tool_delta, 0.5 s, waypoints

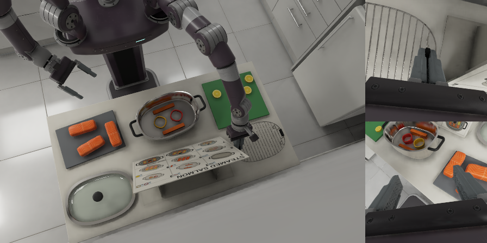R -323 907 445, 74 60 -30, -41 5 -91, 94. L 309 1053 243, 16 87 -47, -95 0 -32, 7. Base. Camera 1128, 6 95 32, 100 -6 0

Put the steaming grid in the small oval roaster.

R500500499500500500500 L479495403502500498493 B500500500
